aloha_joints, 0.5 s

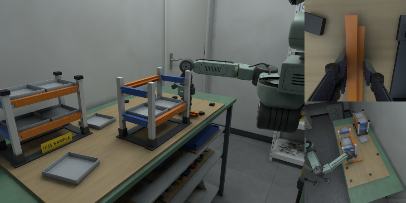R joints 78 98 -84 99 99 -94 -157, 679 -241 39, 0 0 -100, 1 100 0, 26. Torso joints 612. Base. Camera 157 759 461, 57 -76 -31, -81 -59 -1
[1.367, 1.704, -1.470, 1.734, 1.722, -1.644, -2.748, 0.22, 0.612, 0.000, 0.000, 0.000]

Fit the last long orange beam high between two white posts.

[1.326, 1.860, -1.351, 1.593, 1.873, -1.770, -2.683, 0.14, 0.611, 0.000, 0.000, 0.000]
